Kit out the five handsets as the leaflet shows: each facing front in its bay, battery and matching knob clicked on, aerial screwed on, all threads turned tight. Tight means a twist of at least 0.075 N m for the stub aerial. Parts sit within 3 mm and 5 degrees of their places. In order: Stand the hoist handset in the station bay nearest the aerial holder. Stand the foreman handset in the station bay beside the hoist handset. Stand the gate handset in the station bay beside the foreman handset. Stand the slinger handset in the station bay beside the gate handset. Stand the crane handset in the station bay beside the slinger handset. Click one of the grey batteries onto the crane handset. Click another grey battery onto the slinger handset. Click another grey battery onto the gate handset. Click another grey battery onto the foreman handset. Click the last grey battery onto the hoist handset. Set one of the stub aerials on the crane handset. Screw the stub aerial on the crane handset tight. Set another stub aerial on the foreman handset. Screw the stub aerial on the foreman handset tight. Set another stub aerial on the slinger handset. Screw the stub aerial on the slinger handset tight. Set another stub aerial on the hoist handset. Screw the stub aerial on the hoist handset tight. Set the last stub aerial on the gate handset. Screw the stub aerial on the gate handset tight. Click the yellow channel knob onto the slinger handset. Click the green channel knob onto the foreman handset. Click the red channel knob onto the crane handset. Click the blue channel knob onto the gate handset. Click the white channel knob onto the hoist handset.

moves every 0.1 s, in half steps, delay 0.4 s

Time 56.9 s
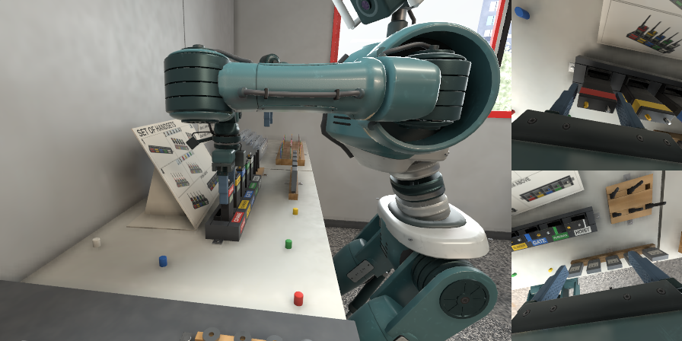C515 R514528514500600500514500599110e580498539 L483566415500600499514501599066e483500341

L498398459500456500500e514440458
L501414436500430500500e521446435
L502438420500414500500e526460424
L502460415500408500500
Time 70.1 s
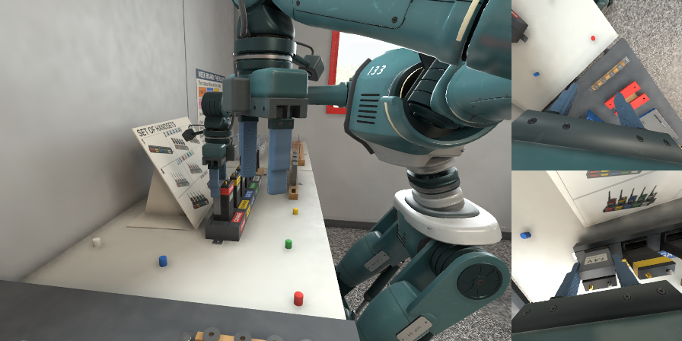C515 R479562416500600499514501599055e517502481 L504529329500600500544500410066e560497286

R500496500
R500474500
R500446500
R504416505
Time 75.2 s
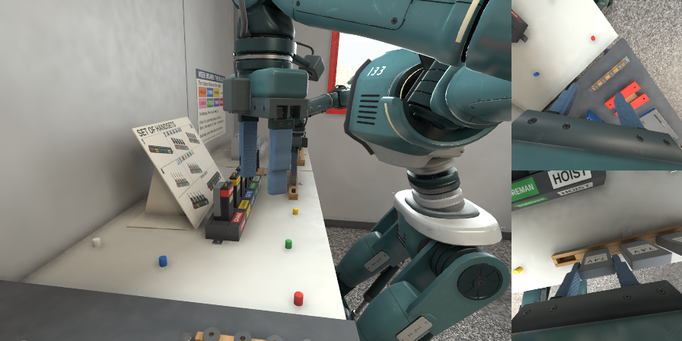C515 R538569501499600500514500599055e593503553 L504529329500600500544500410066e560497286

R497434499
R489404490e487480500
R475388481e461474496
R456390468499500498500e423470492
R438400452e395464483
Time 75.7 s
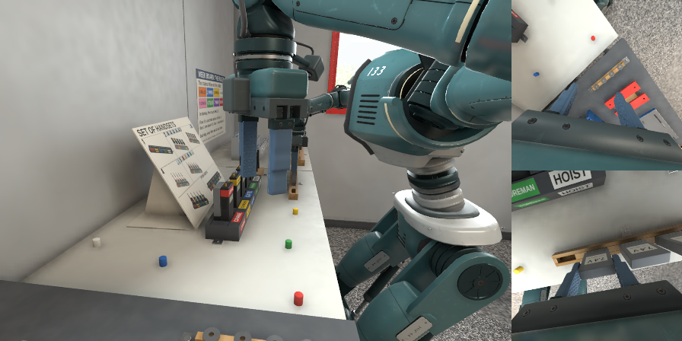C515 R538566501499600500514500599055e593502553 L504529330500600500544500410066e560497286

R420414438e377456469
R412432429
R406450422
R403464420
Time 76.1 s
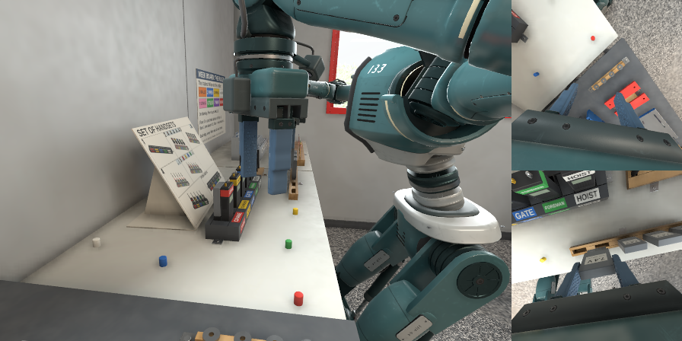C515 R533544497499600500514500599055e585497552 L504529329500600500544500410066e560497286

R401480416
R402494413
R404508412
R408522411
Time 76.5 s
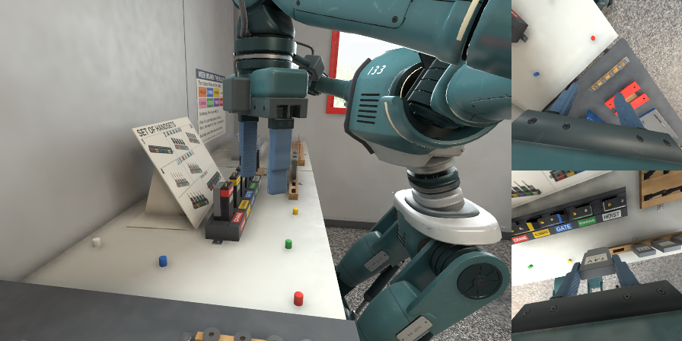C515 R514528482500600500514500599055e557488542 L504529330500600500544500410066e560497286

R414542410
R426560413
R454580424e460530428
R481592440e476534454
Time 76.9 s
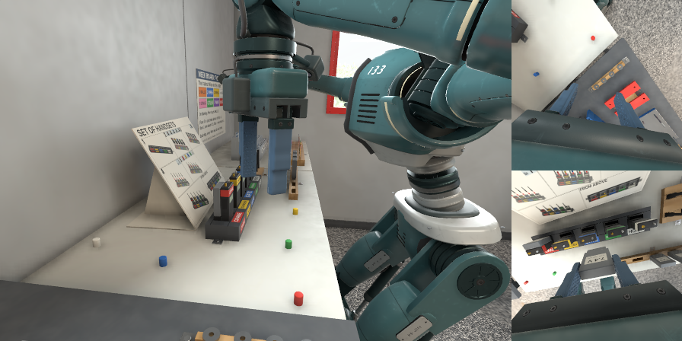C515 R493526463501600499514500599055e536485524 L504529329500600500544500410066e560497286

R502582466e490534483
R515562484e498528501
R514534496e501516506
Re499510503
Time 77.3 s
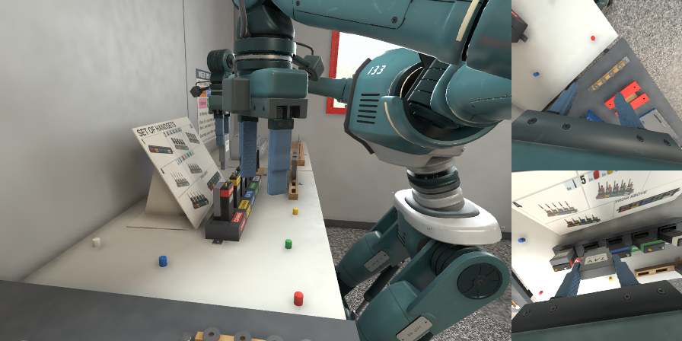C515 R478538443501600499514501599055e523489504 L504529329500600500544500410066e560497286

hold
hold
hold
hold
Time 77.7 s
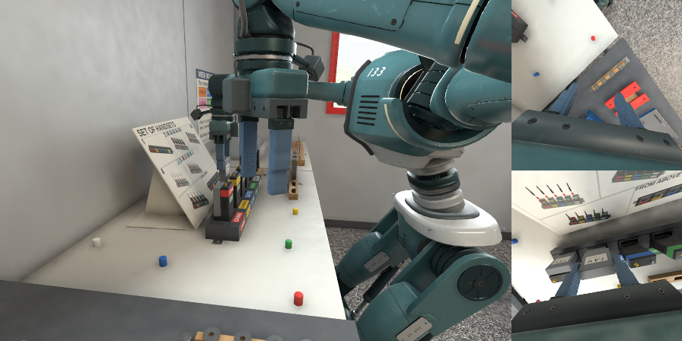C515 R480551438500600499514501599055e521495502 L504529330500600500544500410066e560497286

R508498498501502502500
R514500498
R511510499
R504520500
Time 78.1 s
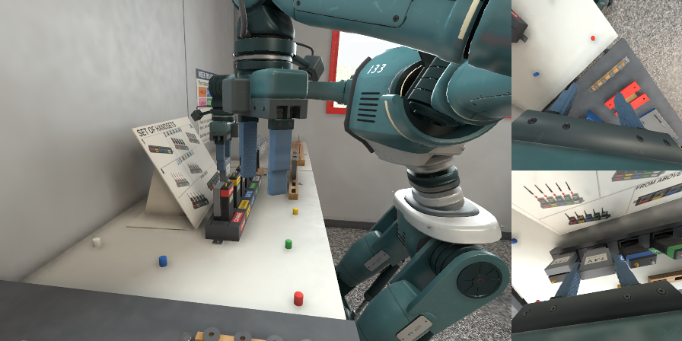C515 R480551438500600499514501599055e521495502 L504529329500600500544500410066e560496286

R500526500
R500526500
R500528500
R500528500
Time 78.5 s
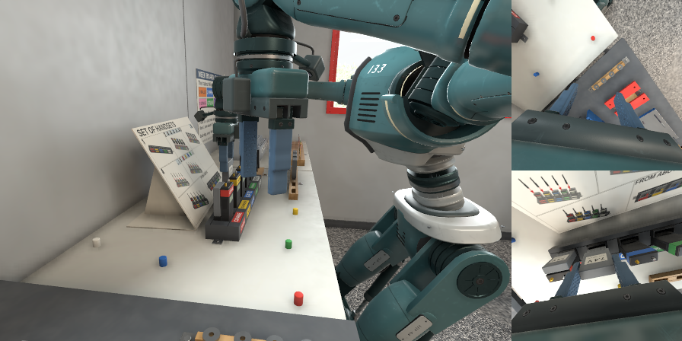C515 R482553438499600499515501599055e522496503 L504529329500600500544500410066e560496286

R500528500
R500530500
R500532500
R500534500
